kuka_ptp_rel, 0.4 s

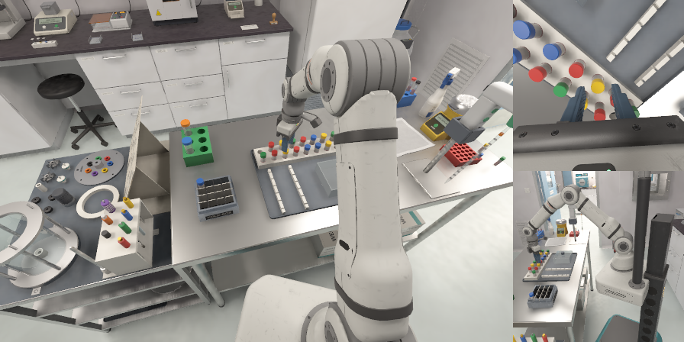R joints -19 40 90 0 51 -53, 622 194 95, 0 0 -100, -95 32 0, 37. Torso joints 554. Base. Head 13 51. Camera -2 167 700, 61 14 -78, 23 -97 0

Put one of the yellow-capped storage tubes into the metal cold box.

PTP_REL {A1 0.15, A2 0.37, A3 0.49, A4 0.00, A5 -1.31, A6 -0.18}
